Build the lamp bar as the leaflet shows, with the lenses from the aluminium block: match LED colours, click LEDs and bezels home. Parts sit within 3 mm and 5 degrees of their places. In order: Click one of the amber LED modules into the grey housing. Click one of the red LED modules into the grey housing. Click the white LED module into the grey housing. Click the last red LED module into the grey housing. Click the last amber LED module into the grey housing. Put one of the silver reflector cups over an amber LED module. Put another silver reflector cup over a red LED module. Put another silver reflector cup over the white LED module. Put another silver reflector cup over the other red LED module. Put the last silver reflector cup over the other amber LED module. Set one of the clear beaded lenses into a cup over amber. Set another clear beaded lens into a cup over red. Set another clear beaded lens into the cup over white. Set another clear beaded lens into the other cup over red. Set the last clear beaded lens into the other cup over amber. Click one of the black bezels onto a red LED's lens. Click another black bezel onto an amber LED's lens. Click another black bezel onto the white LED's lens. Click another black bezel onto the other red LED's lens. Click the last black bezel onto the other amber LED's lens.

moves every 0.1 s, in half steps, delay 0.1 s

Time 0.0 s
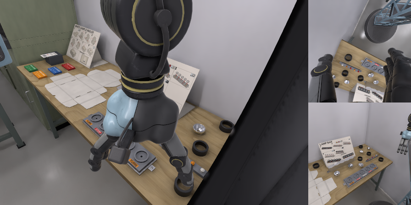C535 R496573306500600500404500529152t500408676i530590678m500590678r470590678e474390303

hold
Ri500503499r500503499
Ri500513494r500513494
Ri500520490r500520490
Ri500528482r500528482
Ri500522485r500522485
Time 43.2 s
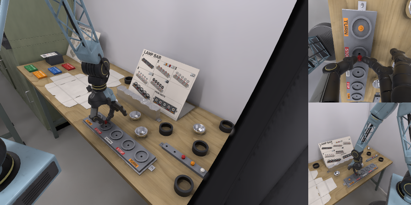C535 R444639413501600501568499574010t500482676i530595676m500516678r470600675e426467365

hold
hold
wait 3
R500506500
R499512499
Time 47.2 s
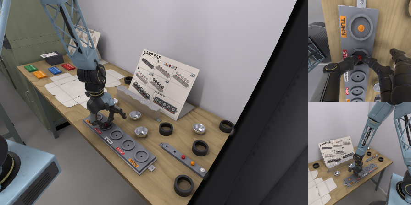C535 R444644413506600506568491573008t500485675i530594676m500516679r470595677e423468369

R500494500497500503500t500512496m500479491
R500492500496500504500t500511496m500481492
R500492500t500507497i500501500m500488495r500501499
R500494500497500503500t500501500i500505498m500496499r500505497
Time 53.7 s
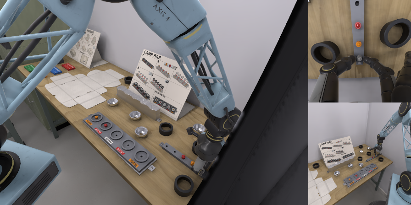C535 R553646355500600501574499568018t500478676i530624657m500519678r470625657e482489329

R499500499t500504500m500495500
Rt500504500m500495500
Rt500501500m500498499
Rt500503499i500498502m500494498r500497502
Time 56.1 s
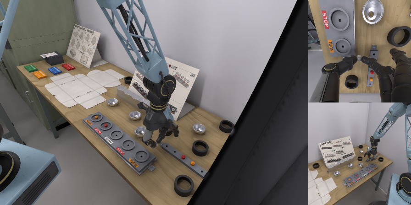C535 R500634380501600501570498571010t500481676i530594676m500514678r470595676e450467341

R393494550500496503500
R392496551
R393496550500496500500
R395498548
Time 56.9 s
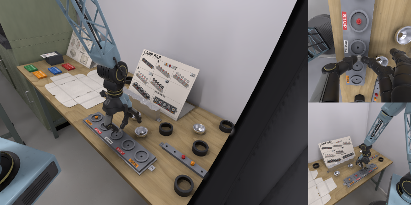C535 R461636398501600500568499573010t500481676i530594676m500514678r470595676e433464354

R490528504
hold
hold
hold
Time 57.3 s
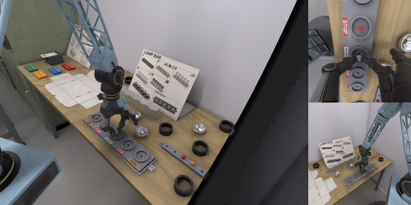C535 R460639399500600500568500573010t500481676i530594676m500514678r470595676e435466356

R500500500
hold
hold
hold
R499506501
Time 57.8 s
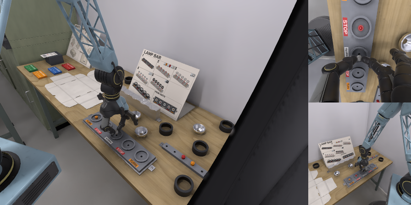C535 R460639399500600500568500573010t500481676i530594676m500514678r470595676e435466356

R497510503
R499512501
R500510500
R500508500
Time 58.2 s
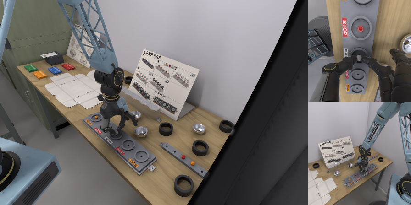C535 R460641399500600500568500574010t500481676i530594676m500514678r470595676e436467358

R500506500
R500504500
hold
hold
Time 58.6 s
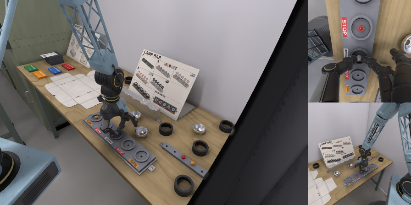C535 R460642399500600500568500574010t500481676i530594676m500514678r470595676e436467359

hold
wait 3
Rt500512495i500504499m500483493r500503499
Rt500518492m500473487
Rt500520491i500502499m500470485r500501500
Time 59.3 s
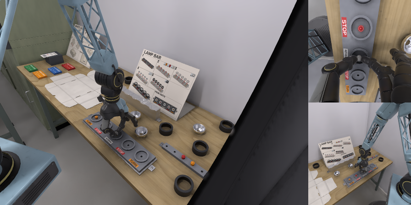C535 R460642399500600500568500573009t500482675i530596675m500514678r470597675e436467359

R500502500501500499500t500520491i500499501r500499501
R500504500506500494500i500498501r500497501
R497508500508500491500i500498501
R497512500511500491500
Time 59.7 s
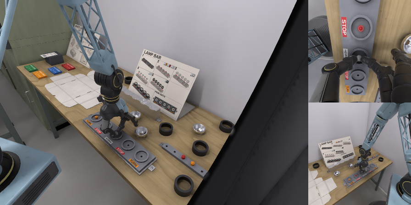C535 R460642399502600503568496573008t500482675i530597676m500513678r470596676e435467359

R499516499511500491500
R500518500508500491500
R500520500i500499500m500470484
R500522503
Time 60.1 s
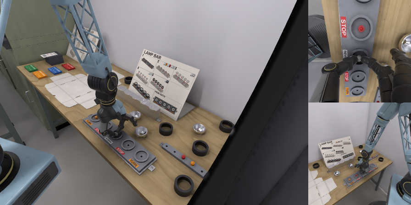C535 R459643399508599508567488573008t500483674i530595676m500514678r470595676e432466361

hold
R501504501499498501500
R501494501496498504500
R501494501
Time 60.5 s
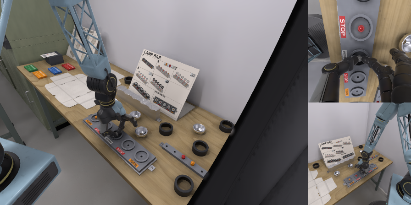C535 R459644399507599508567489573008t500484674i530594676m500515678r470595676e433467360

Rt500517493m500470485
Rt500514495i500502499m500480491r500501500
R499504499t500509497i500504499m500482491r500503499
R499504499i500504498m500482490r500504499
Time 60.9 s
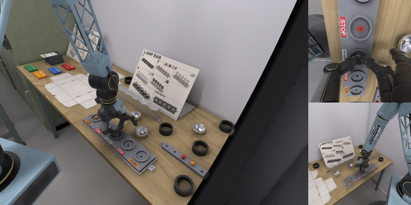C535 R460643399506600507567491574000t500490672i530595676m500508676r470596676e433466359

Rt500508497i500502499m500481490r500501499
R499504499499500501500t500506498i500499500m500484492r500499501
R500504500497500503500t500504498i500498501m500487493r500497501
R500502500496502504500t500503499m500488494
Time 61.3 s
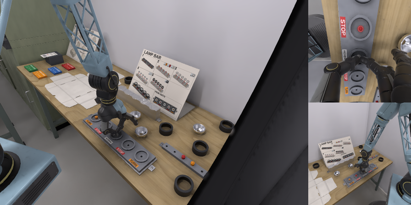C535 R460643399506600506567491574000t500490672i530597675m500508676r470597675e433466359

R500498500496502504500t500502499i500498501m500490495r500498501
R500494500496500504500t500500501m500492496
R500494500t500498501i500502499m500496498r500502499
Ri500504499m500495498r500504498
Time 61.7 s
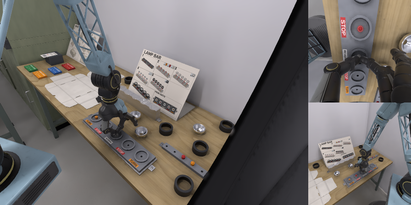C535 R460642399503600504568495574000t500489673i530595676m500508676r470595676e434466358

R499502499t500500501i500505498r500505498
R500510500t500502500i500504498m500495499r500504498
R500512500t500498502i500525482m500502502r500526482
R500500500t500496502m500501503
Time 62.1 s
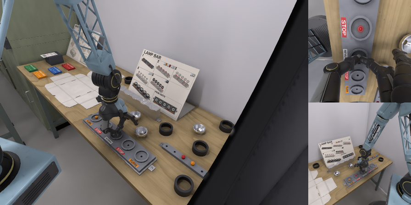C535 R460642399503600504568495574000t500488674i530601673m500506675r470601674e435467359

hold
Rt500498501i500508494m500503502
Rt500504499i500501500m500498499r500501500
Rt500508497i500497503m500494497r500495505
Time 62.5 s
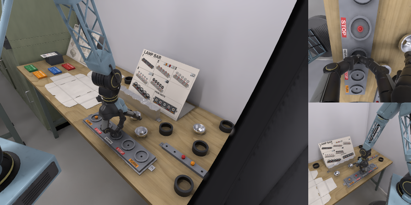C535 R460642399503600504568495574000t500484676i530625657m500506677r470624657e434466358

Ri500493506m500493497r500493506
R499508499t500504499i500493506m500497499r500493506
R499512499i500492506r500493506
R497516497i500492506r500494505
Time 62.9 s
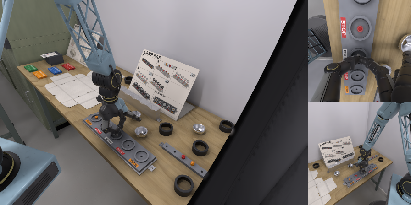C535 R460642400503600504568495574000t500488675i530618662m500505675r470618663e435467359

R497520497r500497502
Ri500494504r500500499
hold
hold
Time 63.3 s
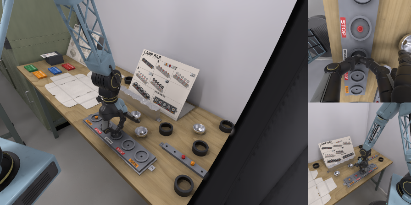C535 R460642399503600504568495574000t500488674i530610668m500505675r470611668e435467359

R499510499t500501500i500500499
R499500499t500497501i500505496m500504502
R499494499t500490501i500512491m500513503r500513490
R499492499t500486501i500512492m500518502r500512491
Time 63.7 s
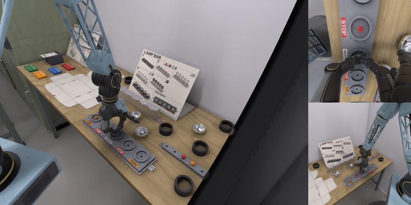C535 R459642399503600503568495574000t500486675i530613665m500509677r470611668e434466358

Ri500509493m500515502r500510492
R500496500i500506495r500505495
Rr500505496
Rm500501500
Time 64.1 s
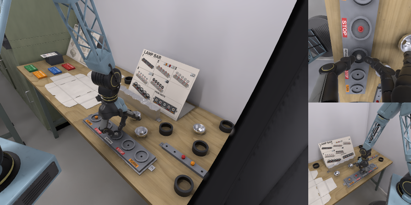C535 R459641399503600503568495574025t500475676i530623658m500523678r470622659e434466357

hold
R500492500
R500474500
R514458494
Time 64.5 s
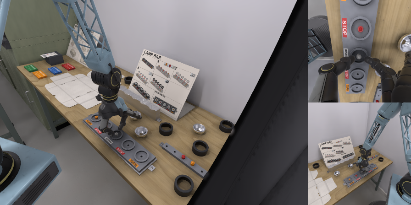C535 R459639399503600503568495574026t500474676i530624657m500523678r470625657e432465356

R539454485
R570464474
R593482465499500501500
R607498462
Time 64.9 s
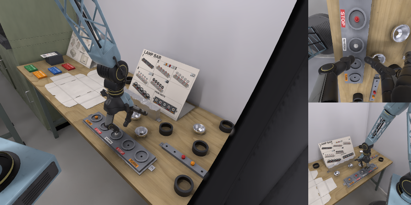C535 R472631395503600504567495574026t500474676i530624657m500523678r470625657e434462347

R611506460499500501500
R613508459497500500500
R611508457497500500500
R611508457
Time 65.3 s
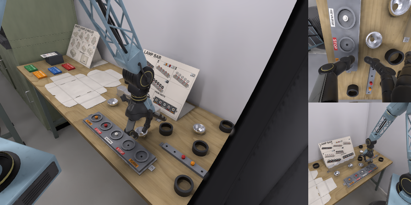C535 R494633386501600502567498574026t500474676i530624657m500523678r470625657e446466343

R613508459
R611508460
R611508460497500500500
R607510462e563534478
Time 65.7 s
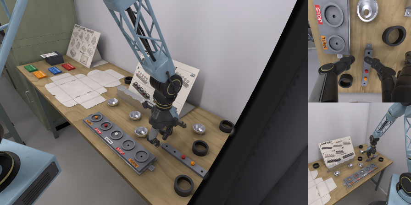C535 R520634376500600501567499574026t500474676i530624657m500523678r470625657e459472339

R601516462e562536476
R583528469e556538485
R559542477e551538499
R534548488
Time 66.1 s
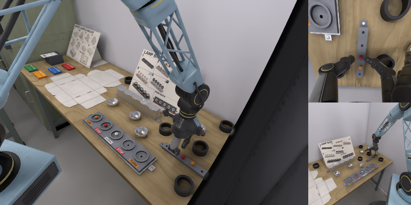C535 R534639371500600500567500574026t500474676i530624657m500524678r470625657e471480336

R514542494
R501528499
R499514501
R499504501
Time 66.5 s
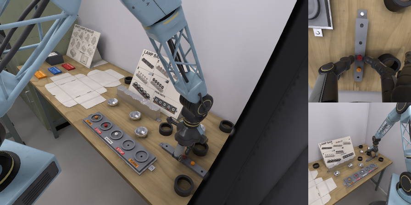C535 R536646370501600500567499574026t500474676i530624657m500524678r470625657e475484337

hold
hold
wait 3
Rt500503500m500496500
Rt500504500m500495500
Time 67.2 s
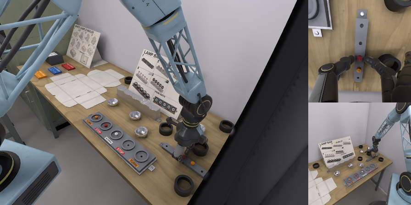C535 R536646370501600500567499574025t500475676i530624657m500523678r470625657e475484337

R500502500t500504500m500495500
Rt500504500m500495500
Rt500504500m500495500
Rt500504500m500495500
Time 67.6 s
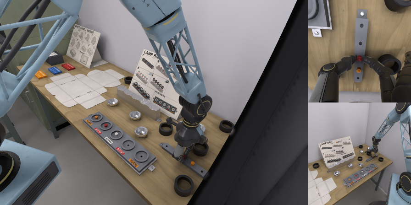C535 R536646370501600500567499574015t500479676i530624657m500518679r470625657e475484338

Rt500504500m500499499
Rt500501500m500496499
Rt500503499i500497503m500491497r500497503
Rt500505497i500493506m500487495r500493506
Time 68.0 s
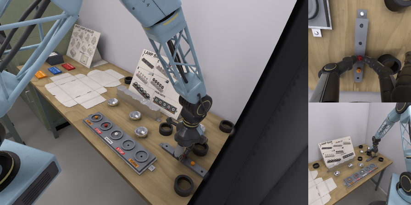C535 R536646370501600501567499574013t500481676i530623658m500517679r470624658e475484338

Rr500493506
Rt500506498i500492506m500487495r500492506
Ri500492506r500492506
R499498499t500502500i500498502m500493498r500498502
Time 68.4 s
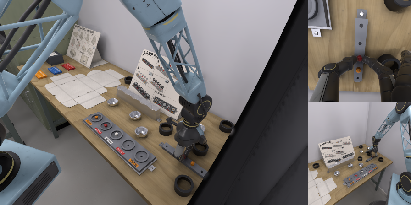C535 R536646370501600501567499574012t500482675i530615665m500517679r470615665e475484338

Rt500499500i500504497m500499500r500504497
R499496499m500501500
hold
Rt500499499m500501499
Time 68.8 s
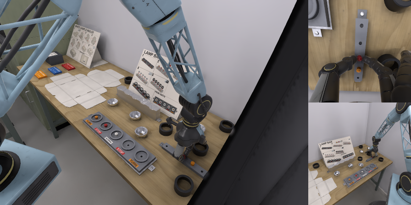C535 R536646370501600501567499574014t500481675i530618662m500518679r470616664e475483337

R500498500t500498500m500501500r500504497
Rt500495500m500504500
Rt500496500
Ri500503498r500504496
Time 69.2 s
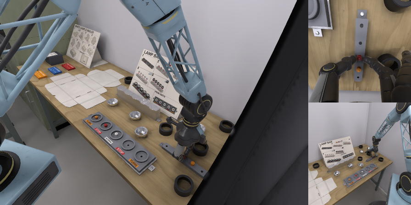C535 R536645370501600501567499574021t500477675i530619662m500521679r470619662e475483337

Rt500499500i500504497m500501499r500505496
Ri500504496
Rt500500501i500503497m500496500r500506494
R499502501t500503501m500495500
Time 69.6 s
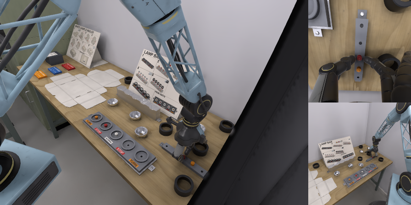C535 R536645370501600500567499574022t500476675i530621660m500521678r470621660e475483337

Rm500495500
Rt500505500m500494500
Rt500505500m500495500
Rt500505500m500495500
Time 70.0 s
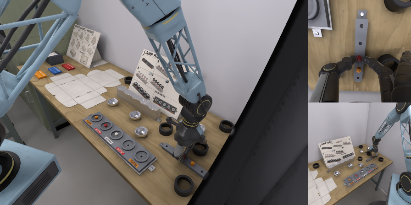C535 R536646370501600500567499574013t500480676i530621660m500516679r470619662e475484338

Rt500501499m500497498
Rt500504498i500502498m500492496r500503497
Rt500506497i500497503m500488495r500499501
Ri500493506m500489496r500495504
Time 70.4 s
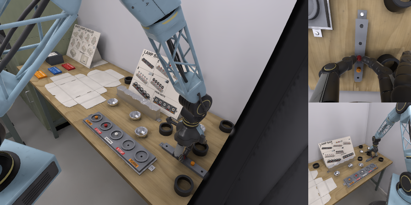C535 R536646370501600500567499574011t500480676i530620661m500514678r470618663e475484338

Rt500507497i500492506r500494505
Ri500492506m500491497r500493505
R500496500i500494504r500494504
R500490500i500494504
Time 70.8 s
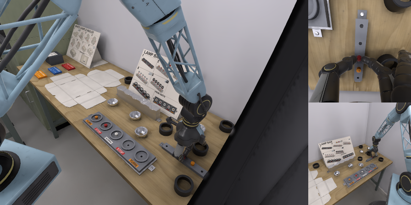C535 R536645370501600500567499574010t500481676i530610669m500514678r470607671e475483338

R497478500
R494466500i500495503m500490496r500502498
R480460503
R456460511t500506498i500496502
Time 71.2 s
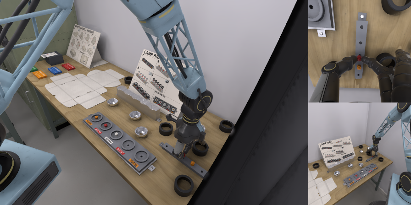C535 R534640371501600501567499574010t500481675i530605672m500514678r470603673e471480336

R427468518i500496502r500505497
R406476523
R396486524i500496502
R390490524
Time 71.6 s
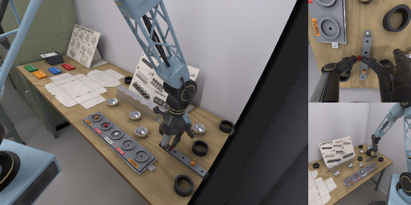C535 R514634375502600501567498574010t500481676i530601674m500514678r470607671e459472338

R389492523
R389492523i500497501
R390492524
R393494524
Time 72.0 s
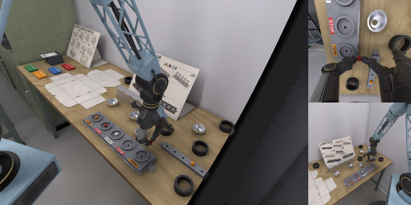C535 R495633380502600501567498574010t500481676i530597675m500514678r470608671e446466341

R400504523500500503500i500497501
R413518518
R439528514
R470532508
